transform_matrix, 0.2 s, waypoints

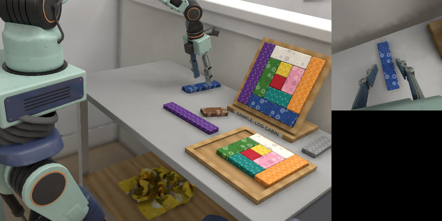R 722 -63 56, 33 -9 -94, -28 -96 0, 64. Base. Camera -396 -717 521, 72 53 -44, 62 -78 8
matrix: 0.902 -0.276 0.333 0.722 -0.260 -0.961 -0.092 -0.063 0.345 -0.004 -0.938 0.056; gripper: 0.064
base: 0.000 0.000 0.000

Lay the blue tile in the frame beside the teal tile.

matrix: 0.902 -0.275 0.334 0.723 -0.259 -0.961 -0.091 -0.065 0.346 -0.005 -0.938 0.041
